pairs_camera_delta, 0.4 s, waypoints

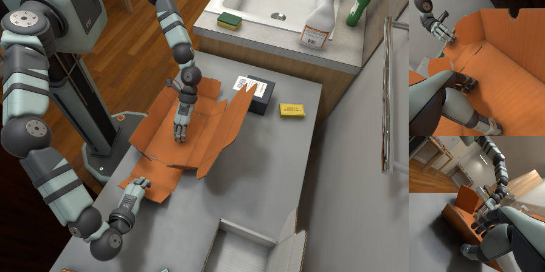R -196 169 755, 11 9 99, 22 -97 6, 31, tips 12 18 104, 18 62 106, 3 61 105, -11 62 102. L -83 -27 917, 0 55 84, 28 -80 52, 79, tips 13 7 104, 18 -85 105, 4 -86 105, -10 -85 103. Base. Camera 773, 0 -54 -84

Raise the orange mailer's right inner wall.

R: position x=+4 y=-2 z=+13 rotation rx=+0.1 ry=-0.1 rz=+0.1 grip=-1 thumb thumb_x=+0 thumb_y=+1 thumb_z=+0 index index_x=+0 index_y=-2 index_z=+0 middle middle_x=+0 middle_y=-1 middle_z=+0 ring ring_x=+0 ring_y=-1 ring_z=+0 | L: position x=-1 y=+3 z=+12 rotation rx=+2.5 ry=-0.1 rz=+0.0 grip=-2 thumb thumb_x=+0 thumb_y=+0 thumb_z=+0 index index_x=+0 index_y=+1 index_z=+0 middle middle_x=+0 middle_y=+3 middle_z=+2 ring ring_x=+0 ring_y=+0 ring_z=+0
